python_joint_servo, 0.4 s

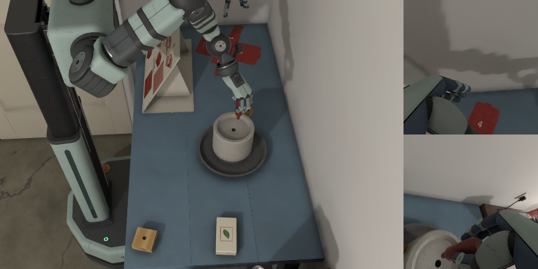R joints 131 0 38 113 65 -8 64, 468 -174 227, -1 0 -100, 52 -85 0, 17, tips 13 24 104, 18 53 105, 3 54 105, -11 47 102. L joints 118 45 71 114 74 17 15, 529 203 296, 9 -30 -95, -85 -53 8, 81, tips 13 11 103, 17 -89 104, 3 -90 105, -11 -90 102. Torso joints 801. Base. Camera 220 -1005 1167, 9 61 -78, 99 -16 0
right.servo_j([2.283, -0.005, 0.655, 1.977, 1.139, -0.141, 1.124])
right.gripper.move(0.017)
right.move_thumb(0.013, 0.024, 0.104)
right.move_index(0.018, 0.053, 0.105)
right.move_middle(0.003, 0.054, 0.105)
right.move_ring(-0.011, 0.047, 0.102)
left.servo_j([2.057, 0.792, 1.246, 1.988, 1.292, 0.289, 0.259])
left.gripper.move(0.081)
left.move_thumb(0.013, 0.011, 0.103)
left.move_index(0.017, -0.089, 0.104)
left.move_middle(0.003, -0.090, 0.105)
left.move_ring(-0.011, -0.090, 0.102)
torso.move(0.801)
base.move(0.000, 0.000, 0.000)

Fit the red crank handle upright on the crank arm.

right.servo_j([2.176, -0.130, 0.660, 1.755, 1.058, -0.068, 0.903])
right.gripper.move(0.002)
right.move_thumb(0.013, 0.032, 0.102)
right.move_index(0.017, 0.050, 0.104)
right.move_middle(0.003, 0.052, 0.104)
left.servo_j([2.059, 0.791, 1.247, 1.989, 1.294, 0.286, 0.260])
left.move_thumb(0.012, 0.011, 0.103)
torso.move(0.800)
